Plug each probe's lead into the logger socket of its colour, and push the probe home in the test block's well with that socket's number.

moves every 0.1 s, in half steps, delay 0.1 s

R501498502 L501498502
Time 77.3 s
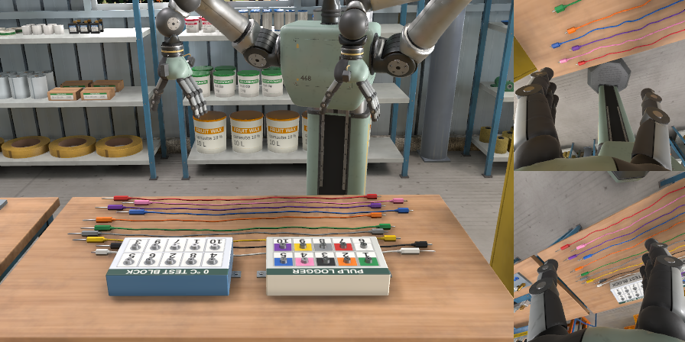C523 R439601608500600500592499462126t500425645i523574647m500574647r477574647e440521682 L560602600499600500408499538126t500576645i523426647m500426647r477426647e635516606

R501496502 L501496502
R501488502e502490495 L501488502e499490498
R502476504e500478496 L503478501e499478498
R504466503e500468496 L504468503e498468496
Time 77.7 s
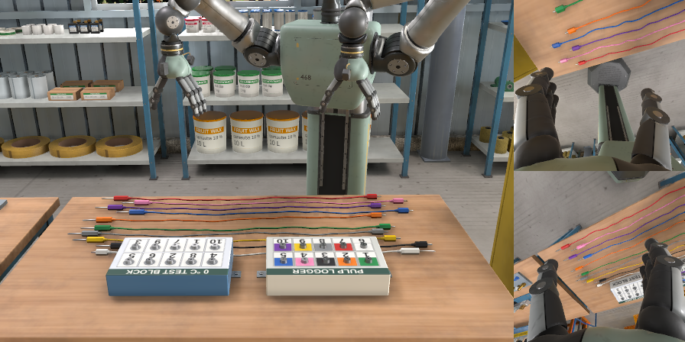C523 R439599607501600500592499462126t500425645i523574647m500574647r477574647e441520682 L559601600499600500408499538126t500576645i523426647m500426647r477426647e635515606

R504458503e502462495 L502460504e496462497
R501452502e504458495 L501452502e498458501
R501450502e504456495 L501448502e498458501
R501452502e504458494 L501452502e498458501
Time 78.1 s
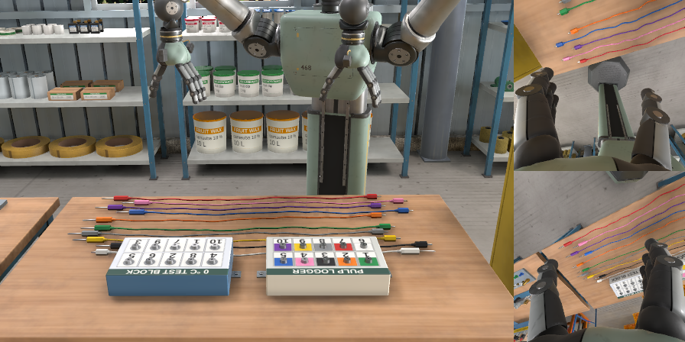C523 R439590608500600500592499462126t500425645i523574647m500574647r477574647e441511682 L560591600499600500408499538126t500576645i523426647m500426647r477426647e635507606

R501456502e502460495 L501456502e497460499
R503456501e502460495 L501458502e497460499
R503460501e500462496 L501460502e496462497
R502460504e500462496 L504460503e497460499
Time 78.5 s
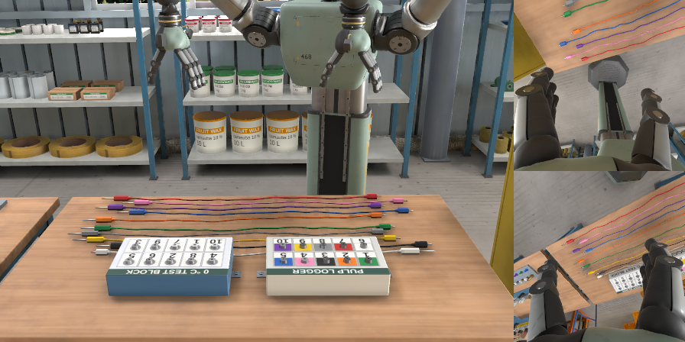C523 R439580607500600500592499462126t500425645i523574647m500574647r477574647e441502682 L559582600499600500408499538126t500576645i523426647m500426647r477426647e635498607

R502460504e500460496 L502460504e499460498
R501458502e502460495 L502458504e496460497
R501458502e502460495 L501458502e496460497
R503458501e502460495 L503458501e497460499
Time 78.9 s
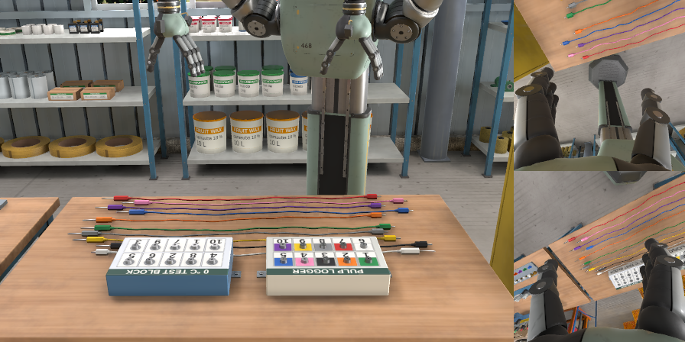C523 R439572608500600500592499462126t500425645i523574647m500574647r477574647e441493682 L560573600499600500408499538126t500576645i523426647m500426647r477426647e635489607

R504460503e500462496 L503462501e496460497
R502458504e500460496 L501460502e496460497
R501458502e502460495 L501458502e496460497
R501456502e504460494 L501456502e497460499
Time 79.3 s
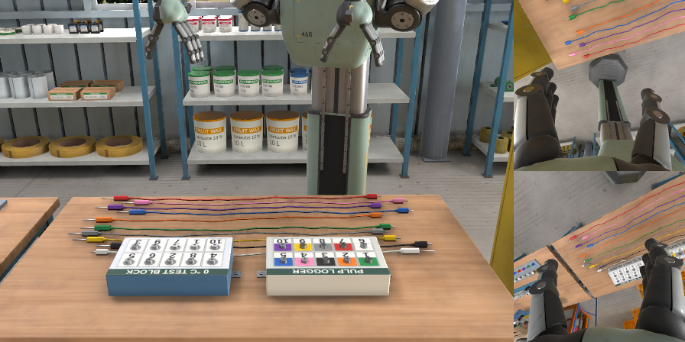C523 R439563608500600500592499462126t500425645i523574647m500574647r477574647e441485682 L560564600499600500408499538126t500576645i523426647m500426647r477426647e635480607

R502458504e502460495 L502458504e497460499
R504460503e500462496 L502460504e496460497
R503460501e499460494 L501460502e498460496
R501458502e501460493 L501458502e498460496
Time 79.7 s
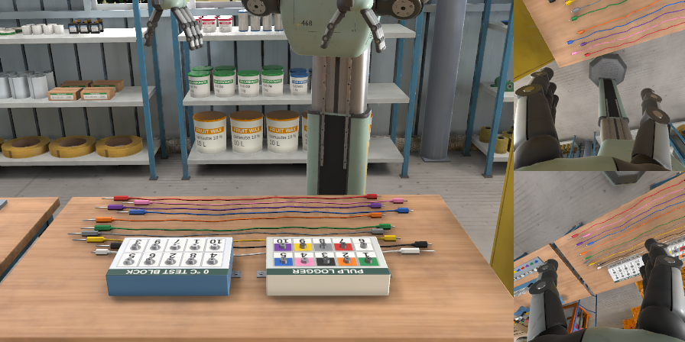C523 R440554608500600500592499462126t500425645i523574647m500574647r477574647e441476683 L559555600499600500408499538126t500576645i523426647m500426647r477426647e635471607

R501460502e500460496 L503462501e498462496
R502468504e497464495 L504470503e496464493
R502480504e497476495 L502480504e496476493
Le496490497
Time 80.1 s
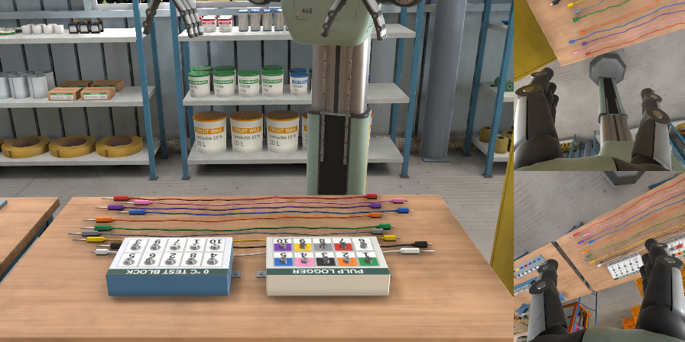C523 R439547608500600500592499462126t500425645i523574647m500574647r477574647e441467682 L560548600499600500408499538126t500576645i523426647m500426647r477426647e635463606

hold
R503496501
hold
hold
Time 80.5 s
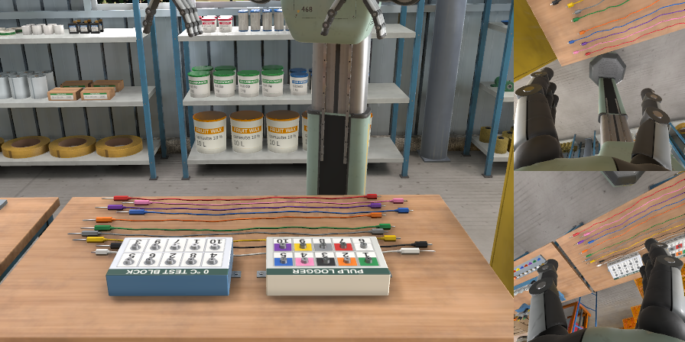C523 R439547607501600500592499462126t500425645i523574647m500574647r477574647e440466682 L559548600499600500408499538126t500576645i523426647m500426647r477426647e635461606

hold
B504497503
B511492507
B519486513
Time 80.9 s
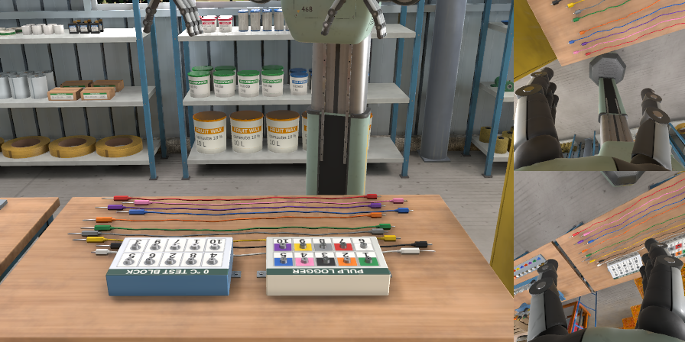C523 R440546607500600499593500462126t500425645i523574647m500574647r477574647e440466682 L560548600499600500407499538126t500576645i523426647m500426647r477426647e634461606

B527480518
B535475524
B542470528
B546467532
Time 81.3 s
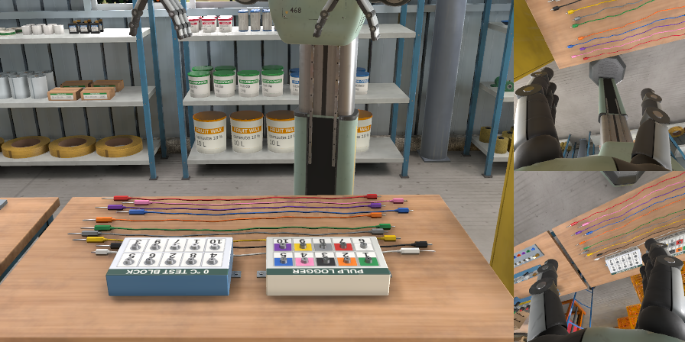C523 R432546591500600500595500468126t500425645i523574647m500574647r477574647e430466668 L552548591499600500405499532126t500576645i523426647m500426647r477426647e628461602

B549465534
B553463536
B555462537
B555462537
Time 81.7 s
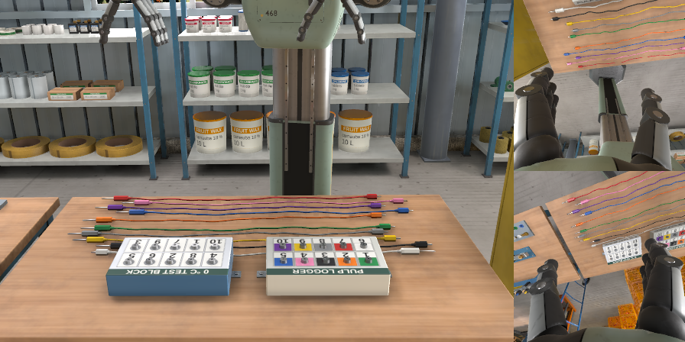C523 R422546563501600500598499478126t500425645i523574647m500574647r477574647e412466640 L541548576499600500402499522126t500576645i523426647m500426647r477426647e616461595

B554462537
B550464534
B547467532
B543470529
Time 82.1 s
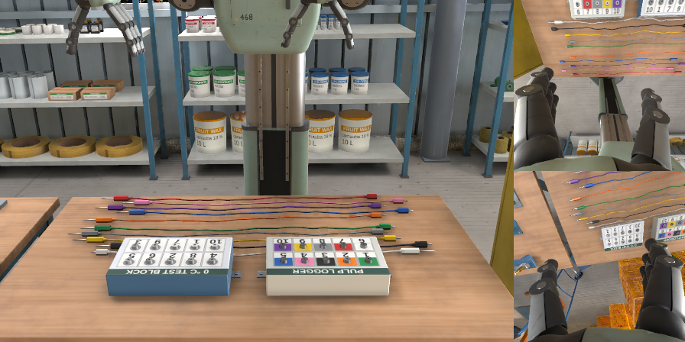C523 R413547532501600500599499489126t500425645i523574647m500574647r477574647e396466609 L531548558500600500401500511126t500576645i523426647m500426647r477426647e604461586

B536474525
B528479520
B522484515
B514490510
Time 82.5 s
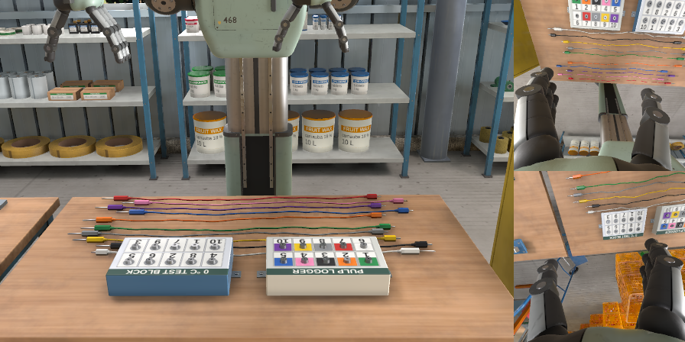C523 R411547512501600500600499496126t500425645i523574647m500574647r477574647e387466586 L526548547500600500400500504126t500576645i523426647m500426647r477426647e596461579

L505498505
hold
hold
hold
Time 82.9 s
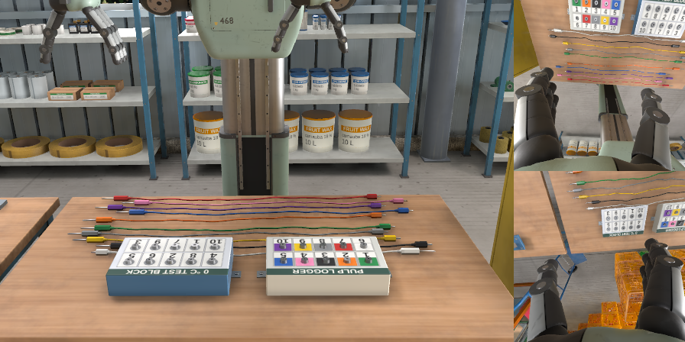C523 R411546510501600500600499497126t500425645i523574647m500574647r477574647e385466581 L526548545499600500400499503126t500576645i523426647m500426647r477426647e595461578

hold
hold
hold
hold
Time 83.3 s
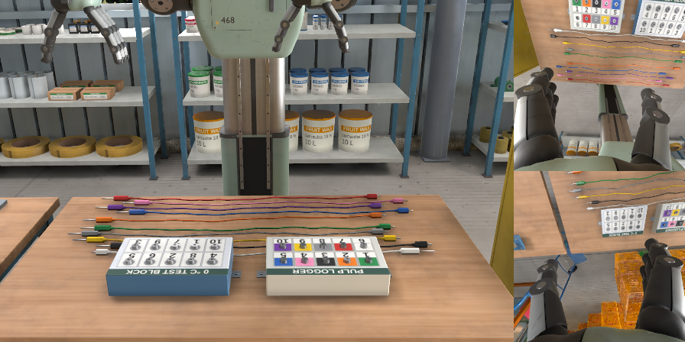C523 R411547510501600500600499497126t500425645i523574647m500574647r477574647e386466580 L526548545499600500400499503126t500576645i523426647m500426647r477426647e594461577

hold
hold
E501501
E509509
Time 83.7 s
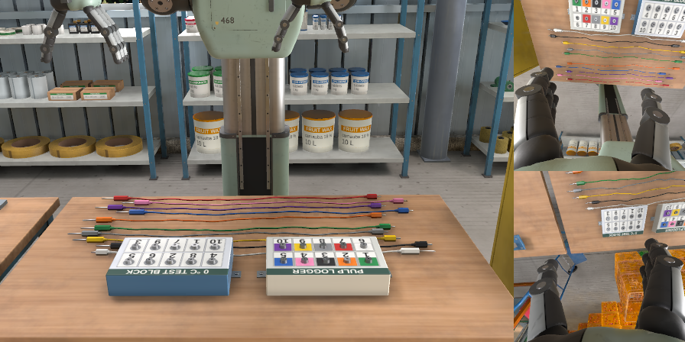C523 R411546510501600500600499497126t500425645i523574647m500574647r477574647e386466580 L526548546499600500400499503126t500576645i523426647m500426647r477426647e594461577

E518518
E520520
hold
hold
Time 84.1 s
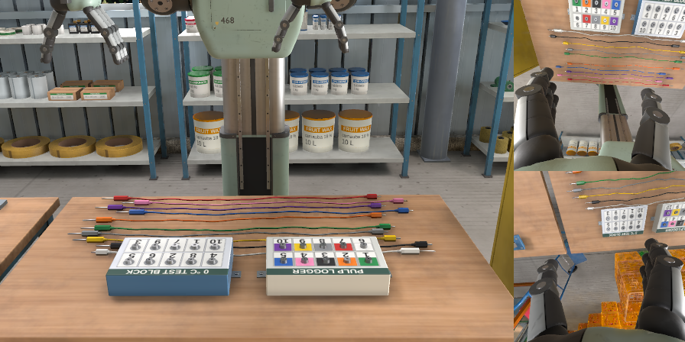C523 R411547510501600500600499497126t500425645i523574647m500574647r477574647e386466580 L526548545499600500400499503126t500576645i523426647m500426647r477426647e594461577

hold
hold
hold
hold
hold
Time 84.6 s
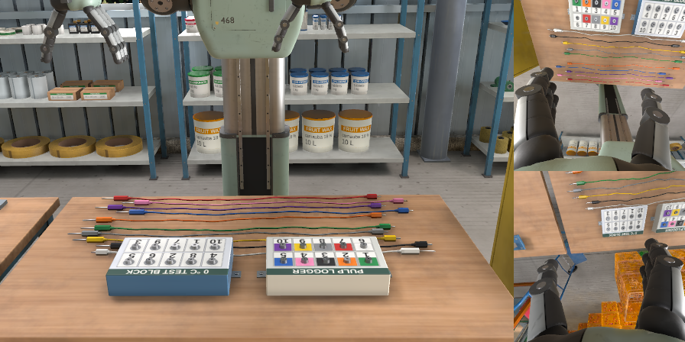C523 R411546510501600500600499497126t500425645i523574647m500574647r477574647e386466580 L526548545499600500400499503126t500576645i523426647m500426647r477426647e594461577

Li500498499r500498499
Li500491496r500491496
Li500483491r500483491
Li500481489r500481489
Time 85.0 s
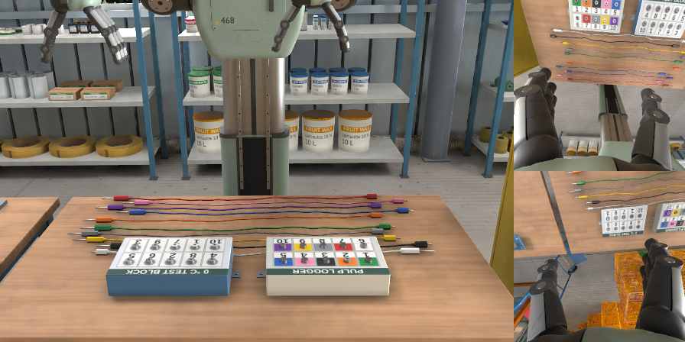C523 R411546510501600500600499497126t500425645i523574647m500574647r477574647e386466580 L526548545499600500400499503126t500576645i523421644m500426647r477421644e594461577

Li500481487r500481487
Li500486490r500486490
Li500492494r500492494
hold
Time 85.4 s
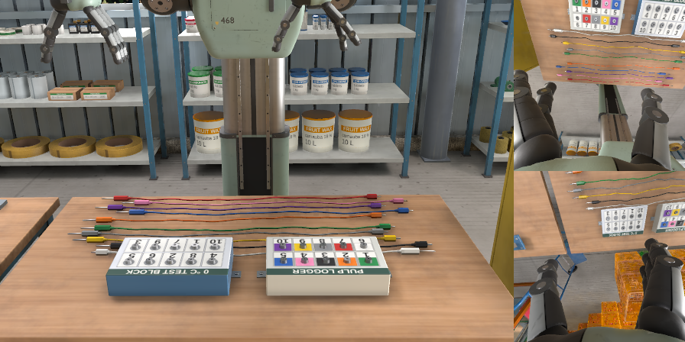C523 R411546510501600500600499497126t500425645i523574647m500574647r477574647e386466580 L526548545499600500400499503126t500576645i523399630m500426647r477399630e594461577

hold
Ri500502499r500502499
Ri500510496r500510496
Ri500517491r500517491
Ri500515492r500515492
Ri500516490r500516490
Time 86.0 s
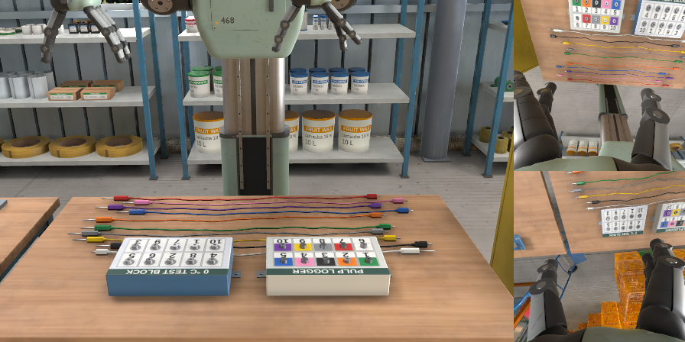C523 R411546510501600500600499497126t500425645i523583643m500574647r477583643e386466580 L526548545499600500400499503126t500576645i523397629m500426647r477397629e594461577

Ri500515489r500515489
hold
hold
hold
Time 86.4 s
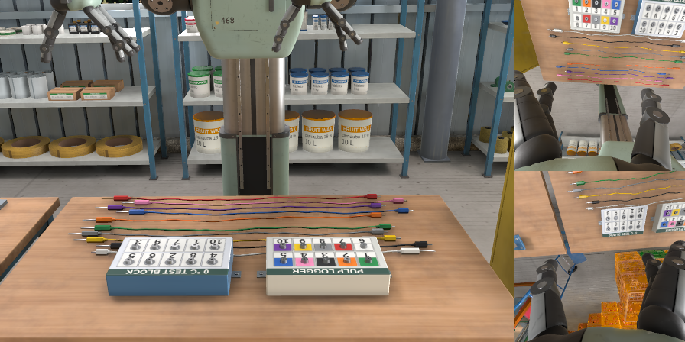C523 R411546510501600500600499497126t500424645i523601631m500574647r477601631e386466580 L526548545499600500400499503126t500576645i523397629m500426647r477397629e594461577

R499512516500508500500t500504500m500497500 L508512498500478500500t500497500m500504500
R495528530498516502500t500507500m500493500 L518528493498454498500t500493500m500507500
R491544542498522502500t500509500m500491500 L526544493498432498500t500490500m500509500
R488554552498528502500t500510500m500490500 L530554493498416498500t500489500m500510500e515530480
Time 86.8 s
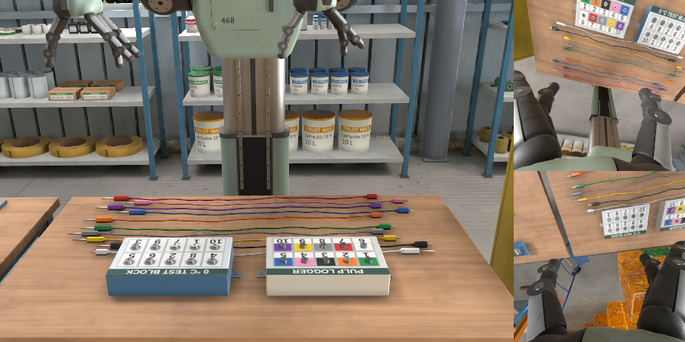C523 R410551514500600499599500489121t500430645i523601631m500568647r477601631e382468582 L529552544500600499402500480121t500571645i523397629m500432647r477397629e595463576

R488560556498530502500t500509500m500490500 L532558495496408498500t500491500m500510500e517532481
R488560558498530502500t500508499m500490499 L532560497494406498500t500492500m500510500e517534479
R488562558498530502500t500506499m500489499 L534562501496406498500t500494500m500511500e519536479
R488564556496532502500t500506500m500489500 L534564505496406500500t500494499m500511500e519538481
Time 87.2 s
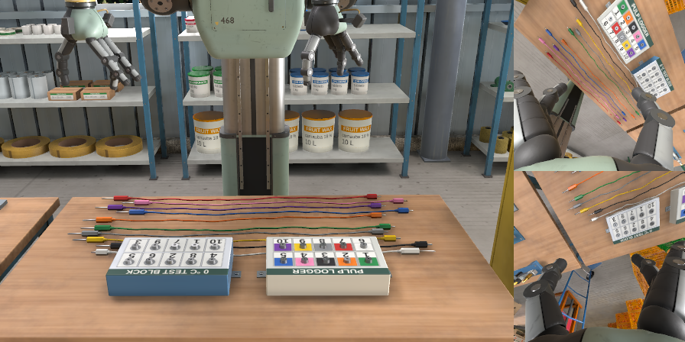C523 R408564525498600498594501467097t500440645i523601631m500555647r477601631e372475587 L535565542502600498437500423098t500560646i523397629m500444647r477397629e600470572

R488564556496532502500t500507500m500489499 L534564509494406500500t500494499m500511498e520538485
R488564556498530502500t500508500m500489494 L534564511492406500500t500493499m500511493
R488566556498530502500t500509499m500489489 L532564515494406500500t500492499m500511489
R488568556496530502500t500509499m500490486e473540519 L533566519494406500500t500491499m500510487
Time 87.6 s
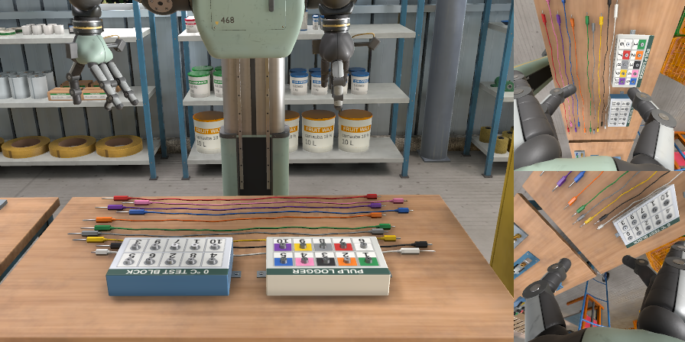C523 R405578537496600497584502446075t500447645i523601631m500540643r477601631e363484592 L542579544503600496502496400075t500553645i523397629m500460642r477397629e604479569

R488568556496530502500t500509496m500490490e473544519 L535568523494406500500t500491496m500510490e518540489
R490568558496530500500t500509493m500490495e469560517 L533568525492406502500t500491493m500510495e516540493
R488570558496532500500t500509490m500490499e469568521 L533568529492406502500t500491490m500510498
R488574558496532502500t500509487m500494499e473572519 L535570533492406502500t500490487m500506499
